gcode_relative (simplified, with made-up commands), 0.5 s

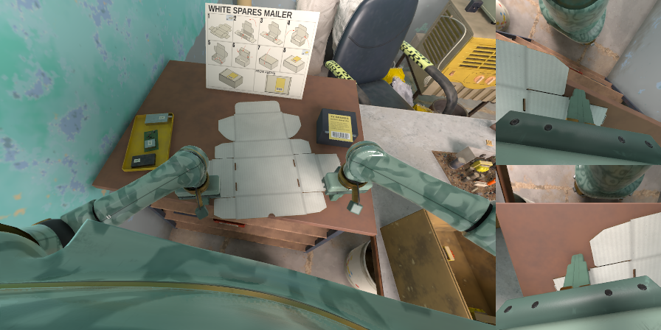R 413 -187 12, 0 -1 -100, -28 96 0, 0. L 308 196 12, 0 -1 -100, -29 96 -1, 0. Base. Head 13 59. Camera 113 16 612, 50 12 -86, 23 -97 0

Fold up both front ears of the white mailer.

T1 G91 G1 X-3.4 Y12.4 Z1.8
T2 G91 G1 X-3.2 Y-14.1 Z2.9
